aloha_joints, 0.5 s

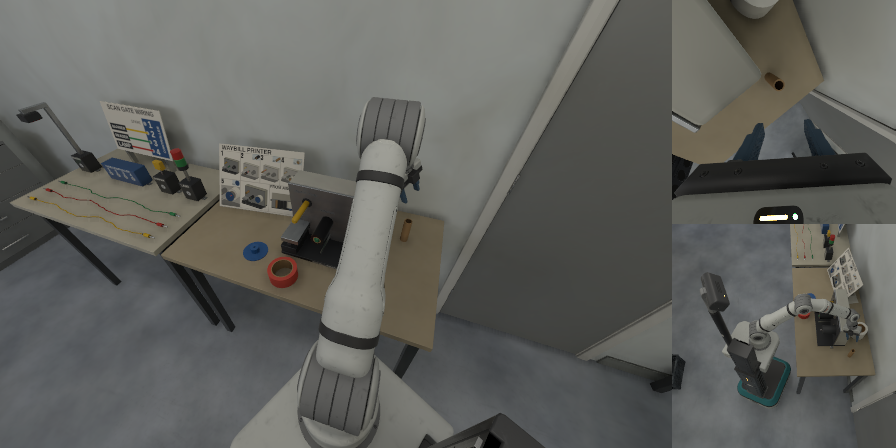R joints 62 40 83 -27 48 -40, 298 -618 283, -21 -32 -92, -7 -94 34, 56. Torso joints 607. Base. Head -46 44. Camera -20 91 842, 50 -52 -70, -72 -69 0
[1.090, 0.696, 1.452, -0.464, 0.846, -0.694, 0.51, 0.607, 0.000, 0.000, 0.000, -0.804, 0.769]

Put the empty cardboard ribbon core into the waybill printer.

[1.217, 1.029, 1.043, -0.049, 1.034, -0.933, 0.51, 0.607, 0.000, 0.000, 0.000, -0.804, 0.769]
